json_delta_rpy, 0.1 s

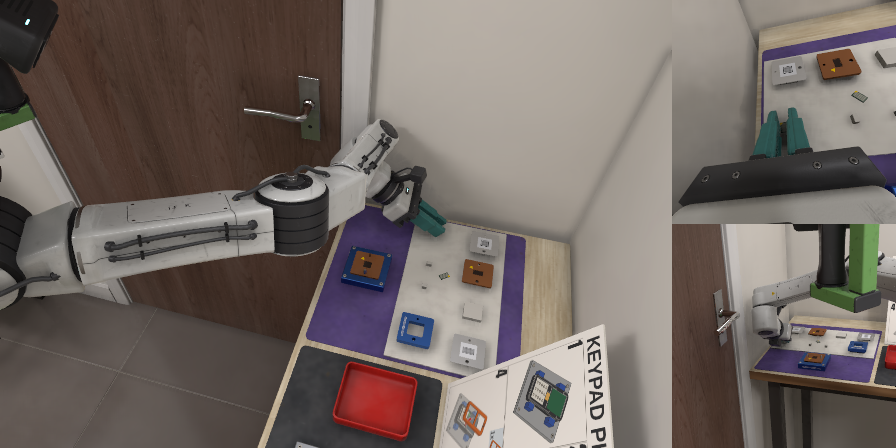R 1032 -118 22, 50 -63 -59, -79 -62 0, 14. Base. Camera 423 -547 829, 41 52 -75, 79 -62 0

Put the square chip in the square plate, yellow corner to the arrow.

{"arm": {"position": {"x": -0.8, "y": 0.6, "z": 6.0}, "grip": 0.10}}
